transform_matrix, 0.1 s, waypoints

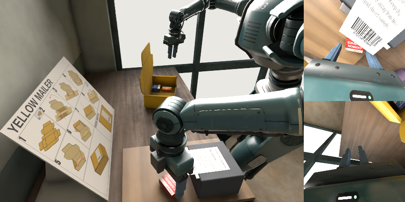R 441 -248 953, 9 -7 -99, 66 75 1, 24. L 347 487 867, 0 1 -100, -70 72 0, 74. Base. Camera 314 782 1296, 20 -82 -53, -97 -22 -3
right matrix: -0.742 0.665 0.089 0.441 0.662 0.747 -0.066 -0.248 -0.110 0.010 -0.994 0.953; gripper: 0.024
left matrix: -0.715 -0.699 -0.001 0.347 -0.699 0.715 0.005 0.487 -0.003 0.005 -1.000 0.867; gripper: 0.074
base: 0.000 0.000 0.000

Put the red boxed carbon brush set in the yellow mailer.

right matrix: -0.740 0.667 0.085 0.441 0.664 0.745 -0.061 -0.248 -0.103 0.011 -0.995 0.953
left matrix: -0.719 -0.695 0.004 0.348 -0.695 0.719 0.004 0.487 -0.006 0.000 -1.000 0.849
base: 0.001 0.000 0.000
